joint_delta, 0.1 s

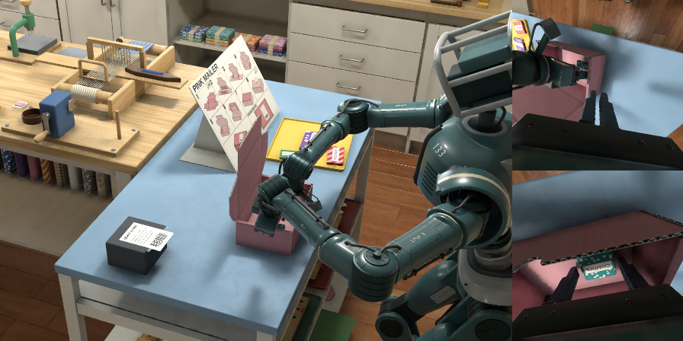R joints 79 4 -88 78 64 -85 77, 509 56 27, 27 0 -96, 3 100 1, 71. L joints 93 61 -90 103 110 -66 34, 487 198 145, 15 -51 -85, 11 86 -50, 8. Torso joints 381. Base. Camera 195 1510 1199, 20 -81 -56, -97 -26 3

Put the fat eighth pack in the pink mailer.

R541510532527534455500500 L500500500500500500500501 B500500500
